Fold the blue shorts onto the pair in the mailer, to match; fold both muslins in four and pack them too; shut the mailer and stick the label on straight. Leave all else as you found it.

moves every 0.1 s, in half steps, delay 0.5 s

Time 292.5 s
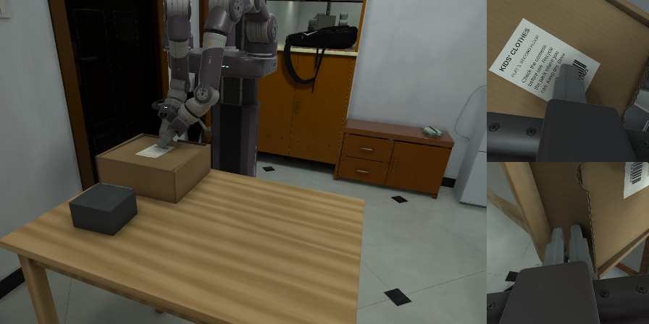C523 R428608534479579442473439426009e443494557 L434600505433575498497500600000e485493531

L499490498
L493482492
L477482470
L460490450
L454496440
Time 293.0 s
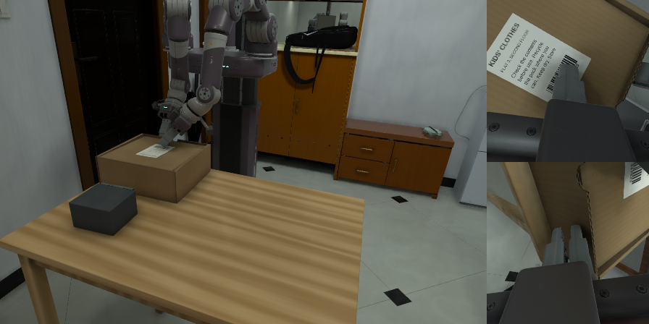C523 R428608534479579442473439426009e443494557 L435600508433574498497500600000e485492532

L452496438
L454496440
L456496443
L472500464
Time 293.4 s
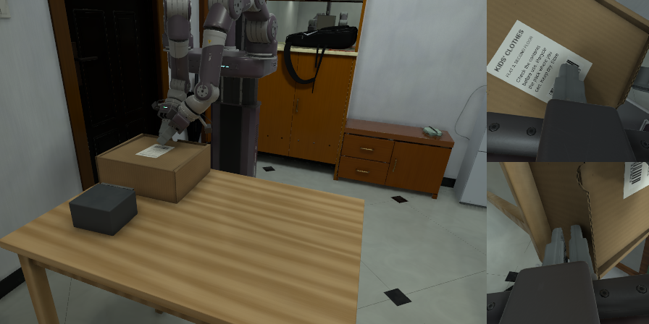C523 R428607534479579442473438426010e443494557 L432597504433575498497500600000e483492530

L490504488
L499508498
L503510503
L506506513
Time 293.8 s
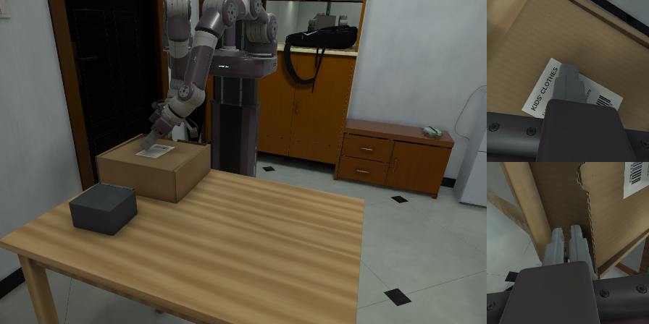C523 R428607534479579442473438426010e443494557 L421597490433575499498499600000e479499527

L511504528
L513504536
L513504539
L513504539
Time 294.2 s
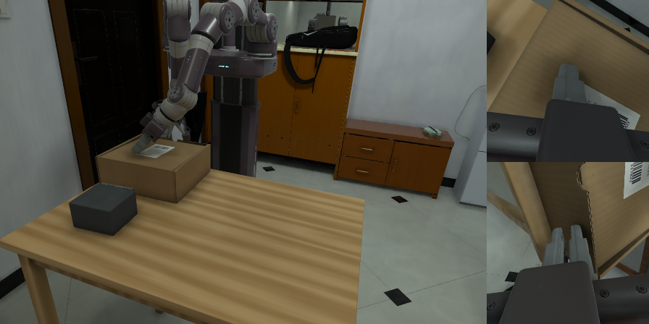C523 R428608534479579442473438426010e443494557 L419599487433574498497500600000e479502526

L514504538
L514504538
L513504539
L513504539
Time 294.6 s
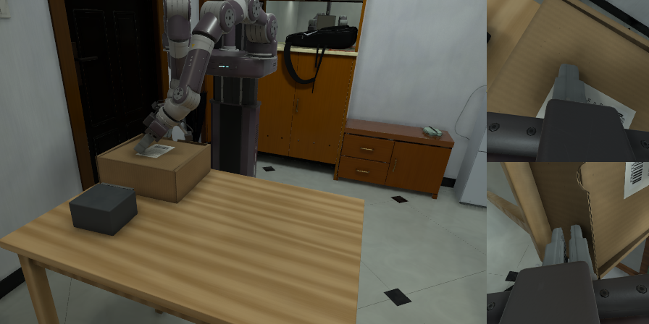C523 R428608534479579442473439426009e443494557 L421599491433574497497501600000e479499528

L513502539
L513502539
L513502536
L513502536
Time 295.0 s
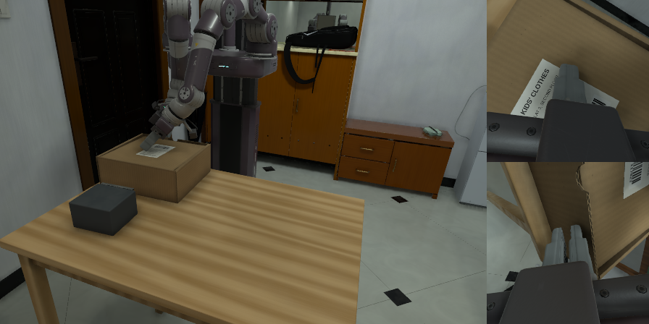C523 R428608534479579442473439426009e443494557 L423599498433574497497501600000e480496530

L513502534
L507502523
hold
hold
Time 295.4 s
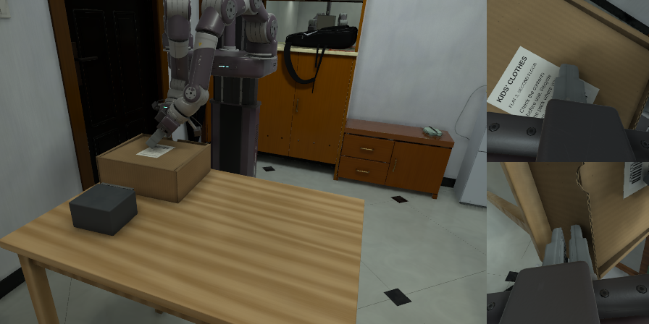C523 R428608534479579442473439426009e443494557 L426599505433574497497501600000e480494533

hold
L499490498
L498482491
L501482462
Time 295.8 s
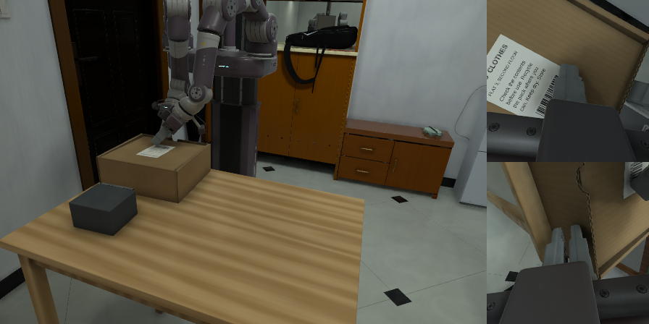C523 R428608534479579442473439426009e443494557 L428600510433574498497500600000e480493534

L508492435
L512496419
L512496416
L510496420
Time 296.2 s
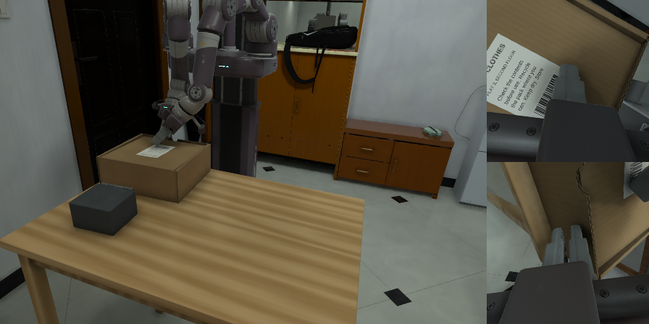C523 R428608534479579442473439426009e443494557 L428599510433575498497500600000e480491534

L510496426
L506500455
L503506485
L500508500
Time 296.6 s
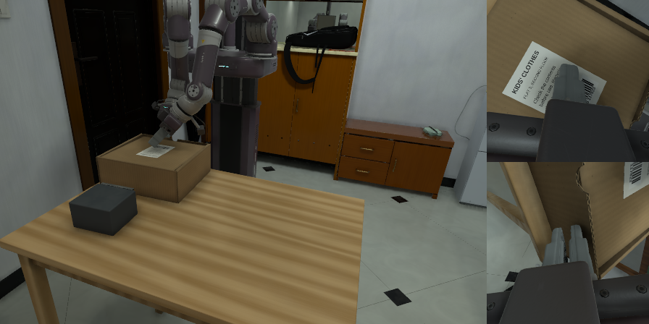C523 R428608534479579442473439426009e443494557 L429597496433575499497499600000e484495527

L500510506
L503506516
L508504528
L513504536
